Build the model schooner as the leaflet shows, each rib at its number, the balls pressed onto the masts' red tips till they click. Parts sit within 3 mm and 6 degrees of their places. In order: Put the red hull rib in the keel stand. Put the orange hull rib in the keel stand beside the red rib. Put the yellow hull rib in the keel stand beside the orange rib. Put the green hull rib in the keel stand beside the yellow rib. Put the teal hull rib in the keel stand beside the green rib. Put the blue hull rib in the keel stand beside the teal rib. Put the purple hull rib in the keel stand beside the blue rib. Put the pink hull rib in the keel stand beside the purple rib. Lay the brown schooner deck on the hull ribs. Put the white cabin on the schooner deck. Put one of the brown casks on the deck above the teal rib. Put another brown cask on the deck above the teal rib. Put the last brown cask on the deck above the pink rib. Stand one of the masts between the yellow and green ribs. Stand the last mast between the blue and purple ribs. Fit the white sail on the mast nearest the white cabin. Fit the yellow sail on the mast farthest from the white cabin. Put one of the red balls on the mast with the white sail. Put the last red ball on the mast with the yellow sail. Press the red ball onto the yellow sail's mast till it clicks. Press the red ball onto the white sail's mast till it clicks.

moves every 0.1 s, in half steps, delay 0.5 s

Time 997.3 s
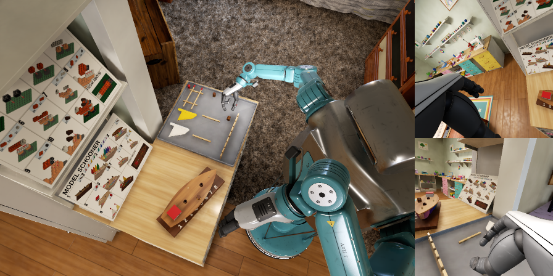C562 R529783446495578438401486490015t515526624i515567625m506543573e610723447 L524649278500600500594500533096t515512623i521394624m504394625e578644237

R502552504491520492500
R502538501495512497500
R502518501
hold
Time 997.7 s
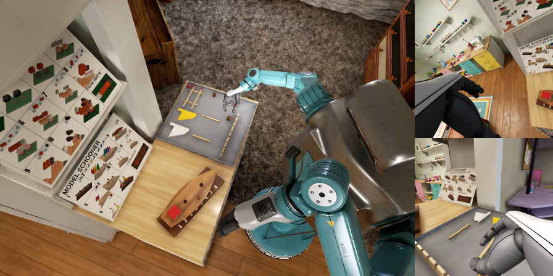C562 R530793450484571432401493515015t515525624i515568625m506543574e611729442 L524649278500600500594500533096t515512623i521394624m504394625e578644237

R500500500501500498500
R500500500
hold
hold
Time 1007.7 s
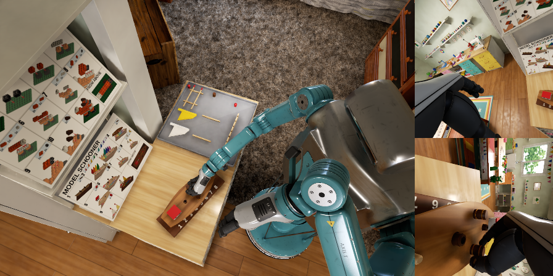C562 R479791340434574513480500402013t516527624i516566625m507544569e567750405 L524649278500600500594500533096t515512623i521394624m504394625e578644237

R504456521500502500500
R511460558
R519474589498506499500
R522488602498512499500m500501501
R523500605498518499500e553484560
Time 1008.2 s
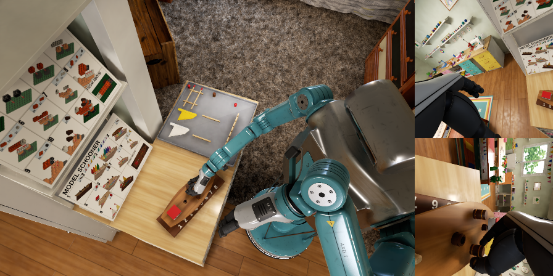C562 R479791340434574513480500402014t515526624i515567625m506543573e567750406 L524649278500600500594500533096t515512623i521394624m504394625e578644237

R523506605499522497500e560488548
R523508605498526496500
R522510607498530499500
R522510607498530499500
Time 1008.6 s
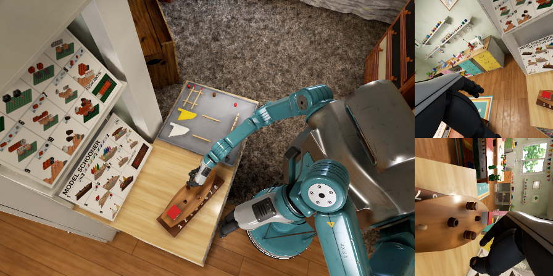C562 R481783348434573514479500402014t515526624i515567625m506543573e569747416 L524649278500600500594500533096t515512623i521394624m504394625e578644237

R522510607499530497500
R520510606498530496500
R520510606497530498500
R520510606498530499500
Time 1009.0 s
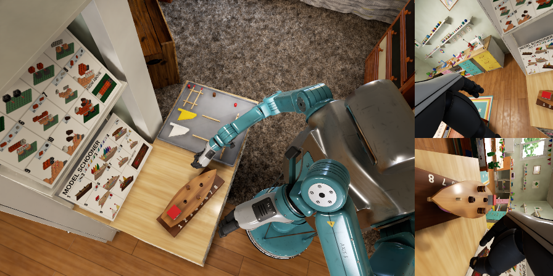C562 R486783371437575522466499406014t515526624i515567625m506544574e581743427 L524649278500600500594500533096t515512623i521394624m504394625e578644237

R522510607499530497500
R522510607499530497500
R520510606499530497500e534494502
R520510606497528498500e528494500
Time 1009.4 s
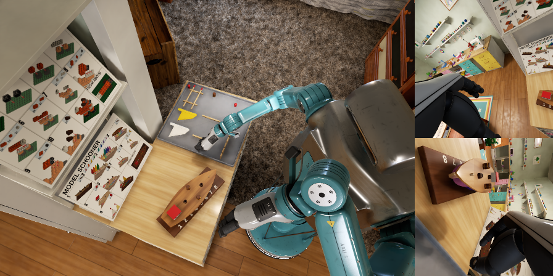C562 R491785396446577534445498417014t515526624i515567625m506544574e592740433 L524649278500600500594500533096t515512623i521394624m504394625e578644237

R522510607497528498500e523492505
R522510607499530497500e516492505
R520510606499530497500
R520510606499530497500
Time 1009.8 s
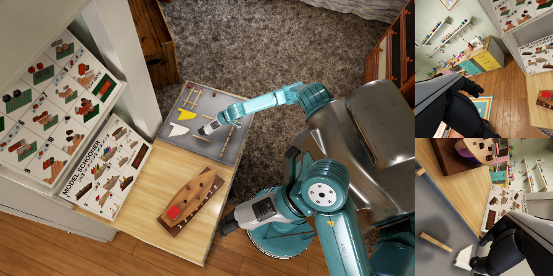C562 R495787419455578544428498430014t515526624i515567625m506544574e601737436 L524649278500600500594500533096t515512623i521394624m504394625e578644237

R520510606499530497500
R519512607498530499500
R519516607497528498500
R520522606498526496500
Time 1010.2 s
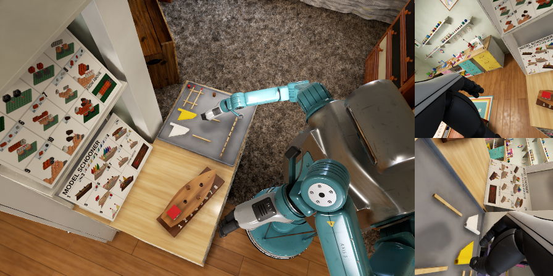C562 R500789442466580550415498447014t515526624i515567625m506544574e606735438 L524649278500600500594500533096t515512623i521394624m504394625e578644237

R520530601499524497500
R516536585500518500500
R510542557500510500500
R505536531
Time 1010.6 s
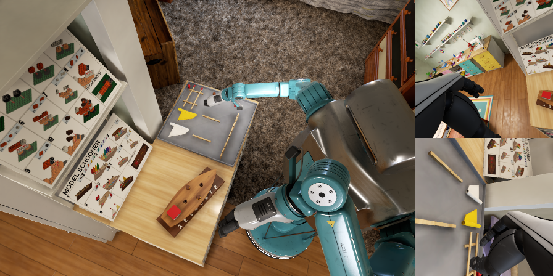C562 R504791462478581555407499464014t515526624i515567625m506544574e605733439 L524649278500600500594500533096t515512623i521394624m504394625e578644237

R502518513501502498500
hold
hold
R505508499
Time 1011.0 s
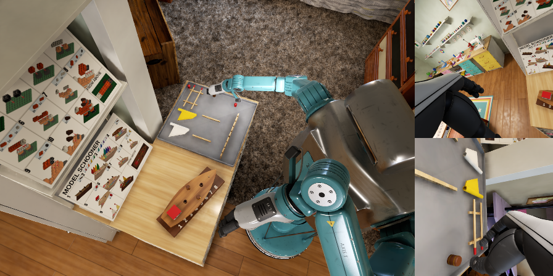C562 R509798486490582556401499483014t515526624i515567625m506544574e600731442 L524649278500600500594500533096t515512623i521394624m504394625e578644237

R507516500500502500500
R507522500
R503526499
R500528500
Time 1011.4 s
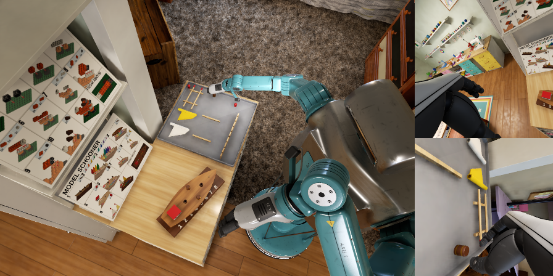C562 R510802490491582556401500485014t515526624i515567625m506544574e597731443 L524649278500600500594500533096t515512623i521394624m504394625e578644237

R498526499
R498518499
R500512500
hold
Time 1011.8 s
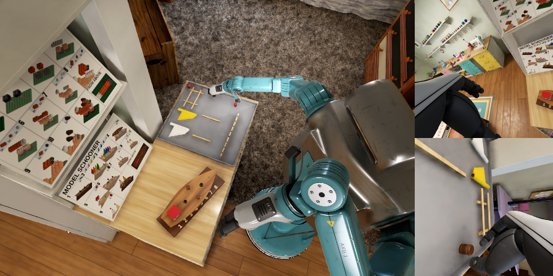C562 R511805490492582556401500486014t515526624i515567625m506544574e597732442 L524649278500600500594500533096t515512623i521394624m504394625e578644237

hold
hold
Rt500505500i500495500
hold
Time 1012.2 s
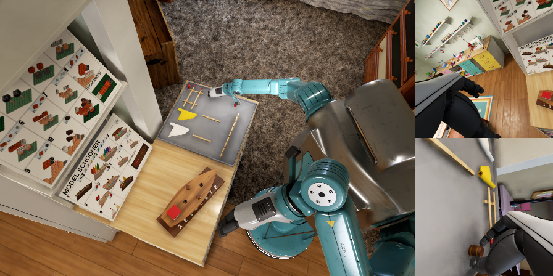C562 R511810490492582557401500486014t515526624i515567625m506544574e594734440 L524649278500600500594500533096t515512623i521394624m504394625e578644237

Rt500505500i501495500
Rt500505500i501495500
Rt500500499i500498500
Rt500504499i500496499m500500499
Rt501508497i501492497m500500497
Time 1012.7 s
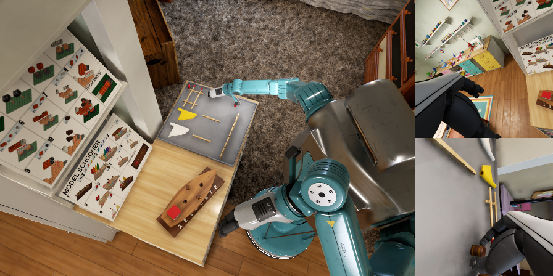C562 R511811490492582557401500486013t515527624i515567625m506544574e593734440 L524649278500600500594500533096t515512623i521394624m504394625e578644237

Rt501510497i502491497
Rm500500497
Ri501491497m500500497
Rm500500497
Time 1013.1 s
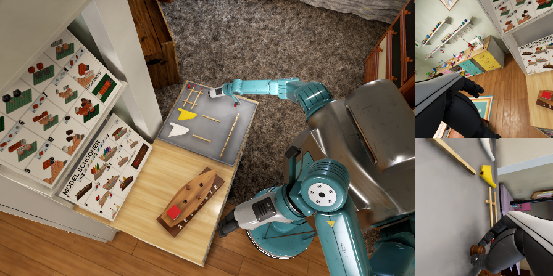C562 R511811490492582557401500486007t515531624i515562626m506544574e593734440 L524649278500600500594500533096t515512623i521394624m504394625e578644237

Rm500500497
hold
Rm500500497
hold
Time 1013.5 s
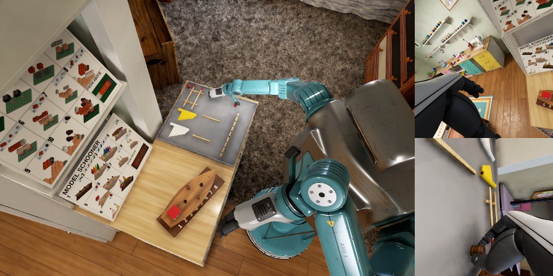C562 R511811490492582557401500486006t516532624i516561625m506544571e593734440 L524649278500600500594500533096t515512623i521394624m504394625e578644237

hold
Rt501509498m500500497
hold
R499486497500498500500
R501458491500496500500
R500440469500490500500
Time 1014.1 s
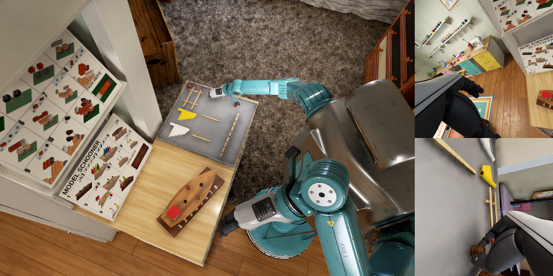C562 R511811490492582557401500486006t516532624i515561625m506544567e593734440 L524649278500600500594500533096t515512623i521394624m504394625e578644237

R500442434500480500500
R498452407500472500500e552488503
R498464396500466500500e545486504
R496474390500462500500
R496482387500462500500
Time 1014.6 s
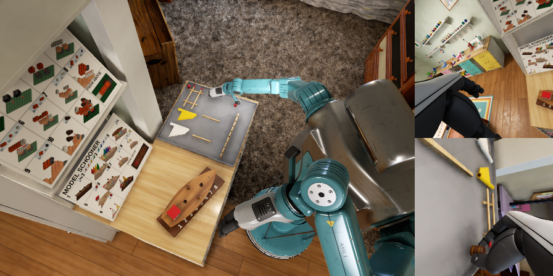C562 R511809490491582557401500485006t516532624i515561625m507544564e596732441 L524649278500600500594500533096t515512623i521394624m504394625e578644237

R496484387497462501500
R495486389497462501500
R496486390500462500500
R496488390500462500500
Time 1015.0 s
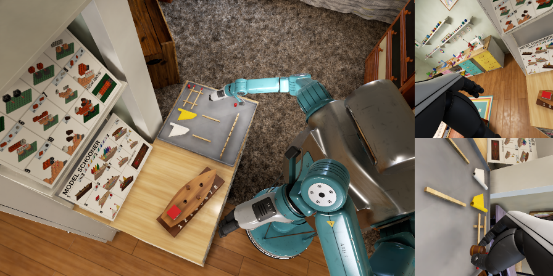C562 R510797475483582555405500470006t516532624i515561625m507544564e607730443 L524649278500600500594500533096t515512623i521394624m504394625e578644237

R495486389500462500500
R495486389498462499500
R496486390498462499500
R495486392500462500500
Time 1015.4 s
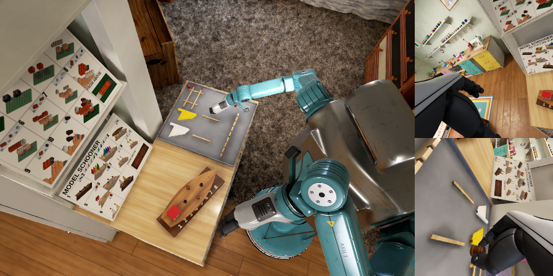C562 R509793451468582548416500445006t516532624i515561625m507544564e610726445 L524649278500600500594500533096t515512623i521394624m504394625e578644237

R494486391500462500500e455500505
R494484391500462500500e447502503
R494484391498464499500
R495486392498464499500
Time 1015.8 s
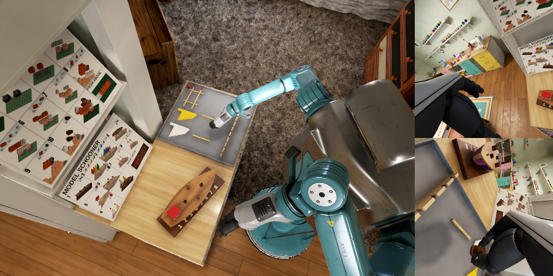C562 R508790428457582538434500425006t516532624i515561625m507544564e606723447 L524649278500600500594500533096t515512623i521394624m504394625e578644237

R495488392500462500500
R494488391500462500500
R494490391500464500500
R494494391498468499500e439534458
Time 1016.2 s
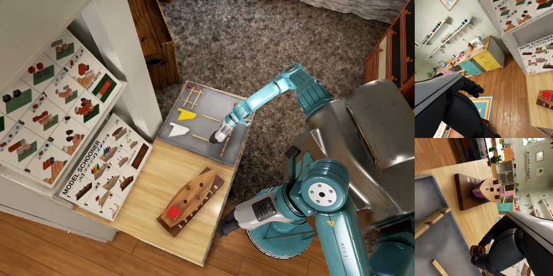C562 R507787404448582525457501410006t516532624i515561625m507544564e597723448 L524649278500600500594500533096t515512623i521394624m504394625e578644237

R494502403498476499500e455542451
R495512427498484499500e470540454
R498516454e485528467
R499510478500496500500e493512484
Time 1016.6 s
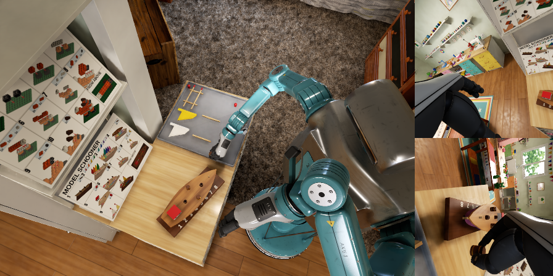C562 R505784377443582509486501401006t516532624i515561625m507544564e582725446 L524649278500600500594500533096t515512623i521394624m504394625e578644237

hold
hold
hold
R496504502
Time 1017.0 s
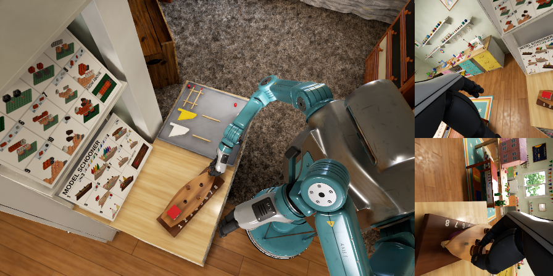C562 R504785357443582499504501400006t516532624i515561625m507544564e572733437 L524649278500600500594500533096t515512623i521394624m504394625e578644237

R494508506502500501500
R495508504
R497506501
R500504500
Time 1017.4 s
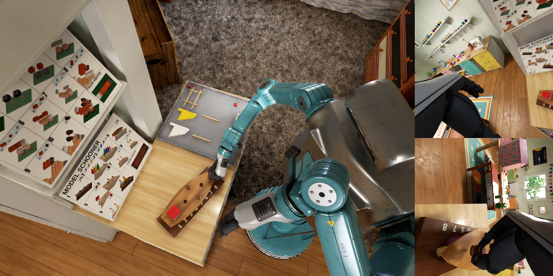C562 R504786354443582498506501400006t516532624i515561625m507544564e571734435 L524649278500600500594500533096t515512623i521394624m504394625e578644237

hold
hold
R500500500
hold
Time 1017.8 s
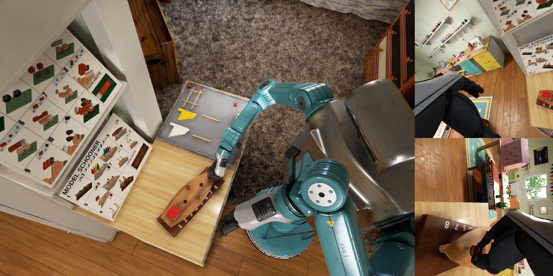C562 R503787355442582498506502400006t516532624i515561625m507544564e571734435 L524649278500600500594500533096t515512623i521394624m504394625e578644237

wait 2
R499502497
R499506497497500501500
R500508500
R502508501500500500500
R500510500
R500516500
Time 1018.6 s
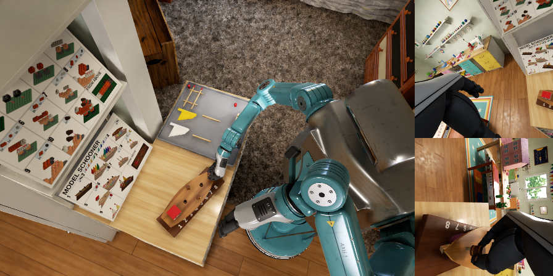C562 R503788355442582498506502400006t516532624i515561625m507544564e571734435 L524649278500600500594500533096t515512623i521394624m504394625e578644237

R500514500
hold
R500502500
hold
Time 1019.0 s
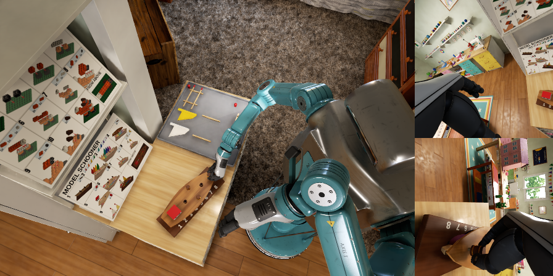C562 R503789355442582498506501400006t516532624i515561625m507544564e571735434 L524649278500600500594500533096t515512623i521394624m504394625e578644237

hold
Rt500507498i501493498m500501499
Rt500502499i500498499m500500499
Rt500499500i500501500m500499500
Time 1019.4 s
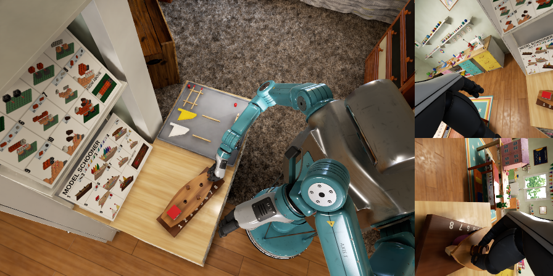C562 R503791355442582498506501400006t516532624i515561625m507544564e572735434 L524649278500600500594500533096t515512623i521394624m504394625e578644237

Rt500499500i500501500m500499501
Rt500498500i500502500
Rt500498500i500502500
Rt500497500i500503500
Rm500500502
Rt500498500i500502500m500498504
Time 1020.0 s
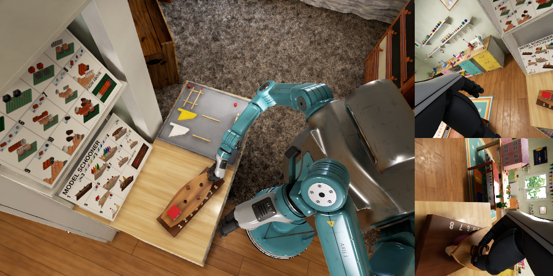C562 R503792355442582498506501400007t516531624i515562625m507544563e572735434 L524649278500600500594500533096t515512623i521394624m504394625e578644237

Rm500500506
Ri500501500m500500504
Rm500500503
R500494500m500500502
R500476500m500500502
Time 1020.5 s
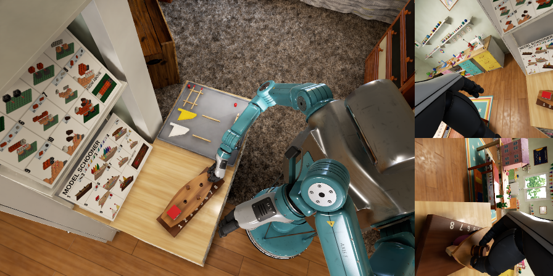C562 R503792355442582498506501400012t515528624i515565625m507544564e572735434 L524649278500600500594500533096t515512623i521394624m504394625e578644237

R499458506500502500500m500500502
R486452534497508498500m500500502
R473454563494518494500m500500502
R468464572492528493500
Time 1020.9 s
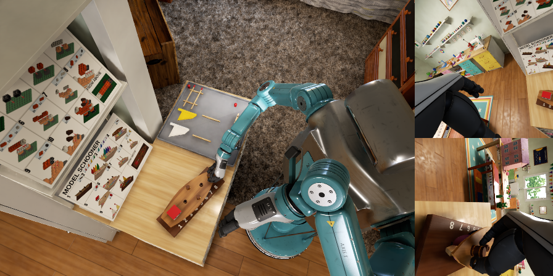C562 R503792355442582498506501400013t515527624i515567625m507543570e572736434 L524649278500600500594500533096t515512623i521394624m504394625e578644237

R473476563490534494500m499501502e523486521
R476482555488536493500e529500510
R475486553489536491500e526506504
R475486553489536491500
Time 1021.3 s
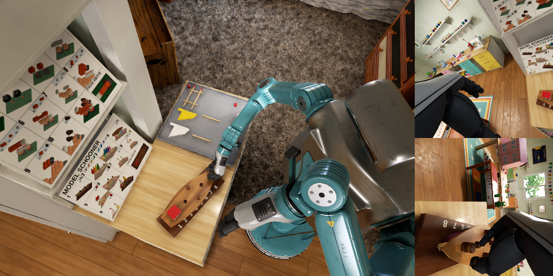C562 R503786356442582498505501400013t515527624i515567625m507543572e571732437 L524649278500600500594500533096t515512623i521394624m504394625e578644237

R477488554489536491500
R477488554489536491500
R475488553490538494500
R474488554490538494500
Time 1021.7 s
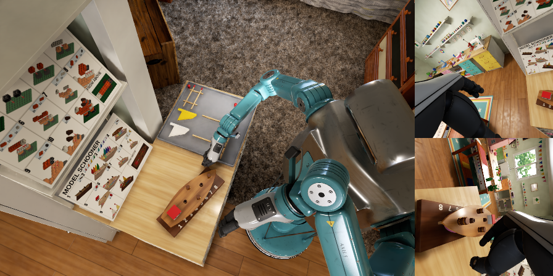C562 R496778371447585505481494402013t515527624i515567625m506543574e574727443 L524649278500600500594500533096t515512623i521394624m504394625e578644237

R476488555489536491500
R477488554489536491500
R477488554489536491500
R474488554491538492500
